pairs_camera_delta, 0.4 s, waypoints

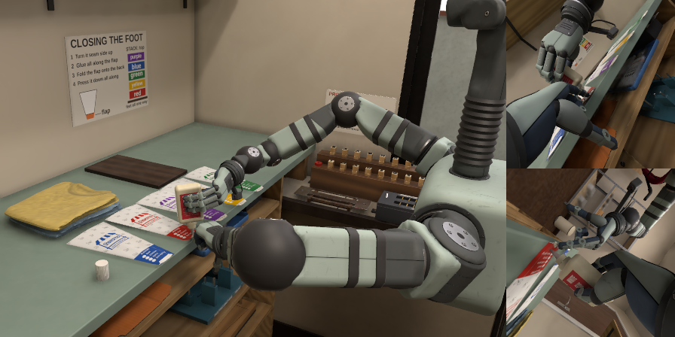R -144 79 1057, -93 32 -18, 29 34 -90, 23, tips 12 18 105, 18 54 106, 3 53 105, -10 53 103. L -103 183 1046, -33 65 68, 46 74 -49, 60, tips 12 10 103, 13 -89 104, 5 -37 63, -9 -34 55. Base. Camera 1331, 4 -94 -35

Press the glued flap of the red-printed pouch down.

R: position x=+0 y=+2 z=+1 rotation rx=+0.0 ry=+0.1 rz=-0.3 grip=-15 thumb thumb_x=+2 thumb_y=+15 thumb_z=-3 index index_x=-1 index_y=-8 index_z=-2 middle middle_x=+0 middle_y=-4 middle_z=-1 ring ring_x=+0 ring_y=-1 ring_z=+0 | L: position x=-5 y=+2 z=+3 grip=-1 thumb thumb_x=+0 thumb_y=-1 thumb_z=+0 index index_x=+0 index_y=+0 index_z=+0 middle middle_x=+0 middle_y=+0 middle_z=+0 ring ring_x=+0 ring_y=+0 ring_z=+0 | base forward=+0 left=+0 turn_left=+0.0
